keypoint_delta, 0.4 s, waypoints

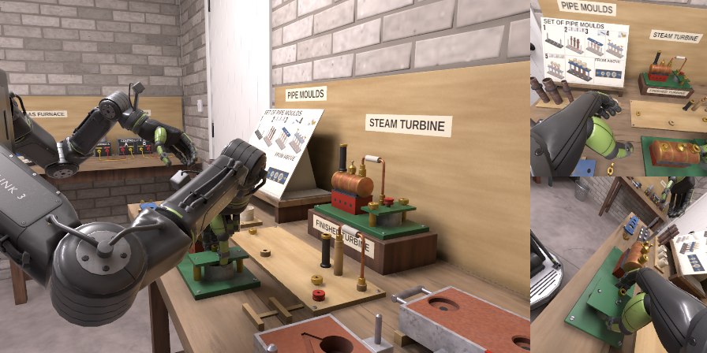R -96 288 723, 0 100 -1, -42 1 91, 53, tips 15 13 124, 23 81 125, 6 81 125, -10 42 56, -22 42 51. L -222 138 1004, 45 77 -46, -71 0 -71, 62, tips 15 -8 124, 21 -85 125, 4 -86 126, -13 -86 122, -28 -88 109. Camera 1196, 0 18 98, 100 1 0

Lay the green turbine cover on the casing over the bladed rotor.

R500505500495501512507501486t501518497i499491499m500491498r500500500l501499500 L500500500t500500500i500500500m500499500r500499500l500501500
